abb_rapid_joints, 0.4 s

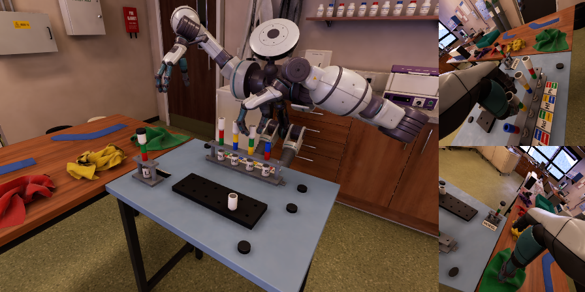R joints 20 134 36 119 102 -57 58, 658 -218 1151, 0 0 -100, 100 0 0, 119, tips 21 -14 152, 30 130 154, 6 130 155. L joints 119 60 -59 121 91 -76 17, 650 166 1038, -1 -4 -100, -71 70 -2, 28, tips 21 -32 153, 34 -81 155, 9 -81 155. Torso joints 286. Camera 1387 544 1374, -73 -52 -45, -59 81 1
T_ROB_R: MoveAbsJ [20.2,134.3,36.5,119.5,102.4,-57.3,58.0], vmax, fine, tool0;
T_ROB_R: g_MoveTo 119.0;
T_ROB_R: Set_thumb [21.3,-13.5,151.9];
T_ROB_R: Set_index [30.0,129.6,153.6];
T_ROB_R: Set_middle [5.7,130.3,154.5];
T_ROB_L: MoveAbsJ [118.9,60.0,-59.2,120.7,91.1,-76.0,17.1], vmax, fine, tool0;
T_ROB_L: g_MoveTo 28.4;
T_ROB_L: Set_thumb [20.9,-32.1,153.1];
T_ROB_L: Set_index [33.7,-80.7,155.1];
T_ROB_L: Set_middle [9.2,-80.9,154.5];
Set_torso [285.6];

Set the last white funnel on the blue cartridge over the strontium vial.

T_ROB_R: MoveAbsJ [20.2,134.3,36.5,119.4,102.5,-57.3,57.9], vmax, fine, tool0;
T_ROB_L: MoveAbsJ [122.9,58.1,-58.9,116.6,93.9,-78.9,15.8], vmax, fine, tool0;
T_ROB_L: g_MoveTo 43.6;
T_ROB_L: Set_thumb [20.9,-25.8,153.2];
T_ROB_L: Set_index [33.8,-89.0,155.1];
T_ROB_L: Set_middle [9.2,-89.4,154.5];
Set_torso [284.7];
